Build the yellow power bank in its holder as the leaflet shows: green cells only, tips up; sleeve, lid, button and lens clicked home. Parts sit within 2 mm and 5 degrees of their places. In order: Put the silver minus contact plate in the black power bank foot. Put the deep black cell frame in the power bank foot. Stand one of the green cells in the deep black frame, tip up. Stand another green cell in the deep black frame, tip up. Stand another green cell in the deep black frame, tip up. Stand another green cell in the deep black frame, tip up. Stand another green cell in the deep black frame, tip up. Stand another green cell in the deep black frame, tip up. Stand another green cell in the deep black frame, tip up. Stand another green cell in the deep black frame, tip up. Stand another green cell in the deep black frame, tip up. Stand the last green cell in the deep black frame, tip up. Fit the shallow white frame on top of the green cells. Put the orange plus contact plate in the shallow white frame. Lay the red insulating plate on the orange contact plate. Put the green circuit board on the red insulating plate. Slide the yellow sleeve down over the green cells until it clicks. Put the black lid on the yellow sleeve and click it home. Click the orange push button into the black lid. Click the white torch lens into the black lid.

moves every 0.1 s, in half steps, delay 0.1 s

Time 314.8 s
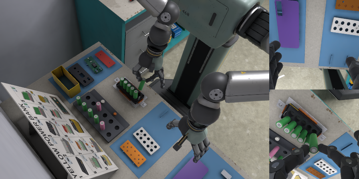C559 R521714389484598487599515496013t500483644i523579644m500514646r477578645e480611438 L554702322500600501432499573123t500571645i523431647m500431647r477431647e625609324

R499512502
hold
hold
hold
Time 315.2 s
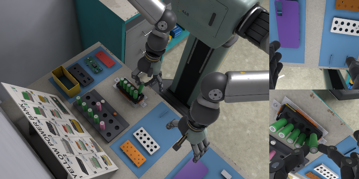C559 R520717389484598487599515496013t500483644i523578644m500514646r477578645e480612438 L554702322500600501432499573123t500571645i523431647m500431647r477431647e626609324

hold
hold
R499500502
hold
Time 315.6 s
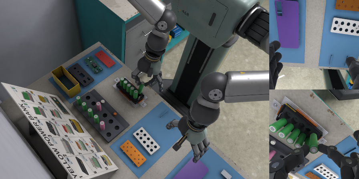C559 R520717389484598487599515496013t500483644i523578644m500514646r477578645e480612438 L554702322500600501432499573123t500571645i523431647m500431647r477431647e626609324

hold
hold
R497502498498500499500
R493506496498500496500
R494506498
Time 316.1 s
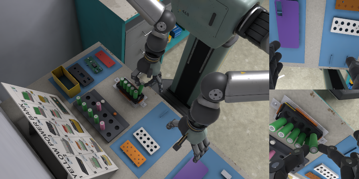C559 R519718388486598486599514496013t500483644i523578644m500514646r477578645e479613438 L554702322500600501432499573123t500571645i523431647m500431647r477431647e626609324

R499504502
R504502505
R506500506501500498500
R500500500507500493500
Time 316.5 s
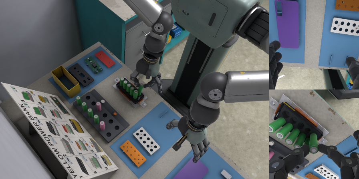C559 R520719388487598486599513496013t500483644i523578644m500514646r477578645e479614438 L554702322500600501432499573123t500571645i523431647m500431647r477431647e626609324

R492500495512500486500
R489500495512500486500
R491500496509500489500
hold
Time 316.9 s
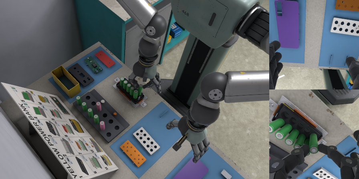C559 R518719387496600495600504496013t500483644i523578645m500514646r477578645e476616440 L554702322500600501432499573123t500571645i523431647m500431647r477431647e626609324

hold
hold
hold
R497500501502500497500
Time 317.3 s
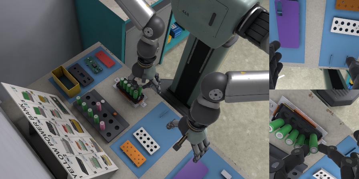C559 R518719387496600495600504497013t500483644i523578645m500514646r477578645e476617440 L554702322500600501432499573123t500571645i523431647m500431647r477431647e626609324

R495502497506500494500t500508497m500488495
R495502497506500494500t500503499m500496499
R497502501503500495500t500499500m500501500
R499500502502500497500
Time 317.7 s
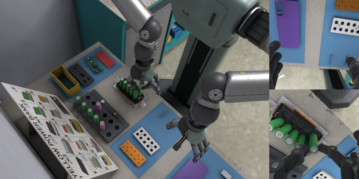C559 R517720386500600499600500497014t500483645i523578645m500515647r477578645e476618440 L554702322500600501432499573123t500571645i523431647m500431647r477431647e626609324

Rt500499500
Rt500499500m500500499
R499496502t500497500m500502500
R497482501501500503500t500493500i500508496m500507500r500508496
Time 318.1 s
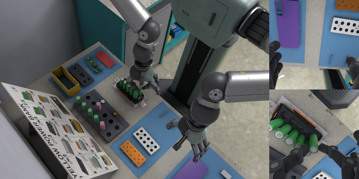C559 R517720386501600500600499497017t500481645i523578645m500516647r477578645e475618440 L554702322500600501432499573123t500571645i523431647m500431647r477431647e626609324

R492470497502500504500i500513493m500506500r500516491
R470476480501500503500t500497500i500514492r500517490
R446488462i500513492r500515490e503496499
R429496451i500511492r500510493e505502492
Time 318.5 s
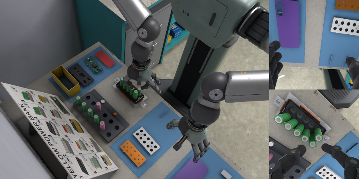C559 R511715381499600501600501497029t500476645i523593637m500522647r477595635e477615440 L554702322500600501432499573123t500571645i523431647m500431647r477431647e626609324

R423500447i500509493r500507495e507506486
R421502446e512508479
R423500447
R424500445r500502498
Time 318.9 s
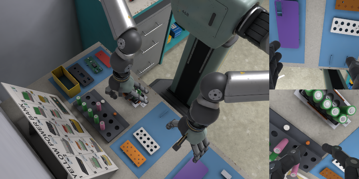C559 R496716370500600501600500496029t500476645i523601630m500522647r477601631e478616437 L554702322500600501432500573123t500571645i523431647m500431647r477431647e626609324

R425500446i500501499
R426500449
R430502454
R450514467
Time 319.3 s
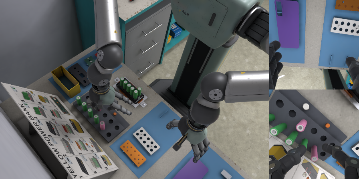C559 R479716358500600502600500496029t500476645i523602629m500522647r477601631e483620430 L554702322500600501432499573123t500571645i523431647m500431647r477431647e626609324

R472528481
R487534494
R494534501
R501520503
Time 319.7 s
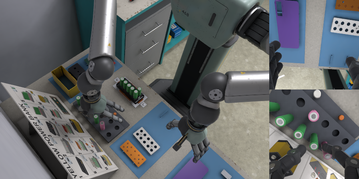C559 R473723353500600501600500496029t500476645i523602629m500522647r477601631e486627424 L554702322500600501432499573123t500571645i523431647m500431647r477431647e626609324

hold
hold
hold
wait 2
R499498504t500503500m500496500r500502498
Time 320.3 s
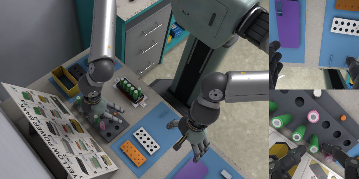C559 R474724353499600501600501496029t500476645i523602629m500522647r477601631e486628424 L554702322500600501432499573123t500571645i523431647m500431647r477431647e626609324

R499498504500498500500t500505500m500495500
Rm500495500
Rt500505500m500495500
Rt500505500m500495500
